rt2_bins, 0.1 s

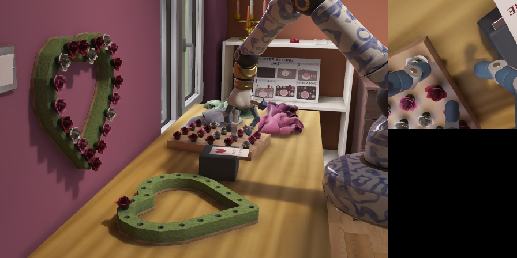R 494 -247 106, 8 -6 -99, 91 41 5, 55, tips 0 -36 146, 31 18 146, -31 17 146. Base. Camera 305 1253 529, 21 -94 -27, -97 -22 1

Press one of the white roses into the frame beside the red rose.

0 124 116 125 128 129 122 156 128 128 128 128 128 128 128 128 128 128 128 128
